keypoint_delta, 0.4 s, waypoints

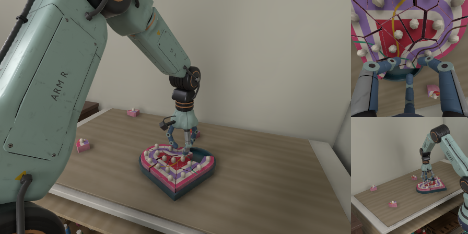R 36 385 613, 2 100 3, -21 -2 98, 43, tips 0 -29 146, 25 14 146, -26 15 146. Base. Camera 452, 1 40 92, 100 -2 0

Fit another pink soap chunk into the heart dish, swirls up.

R464486543490501561513495498t500515500i487493501m514492500 B500500500
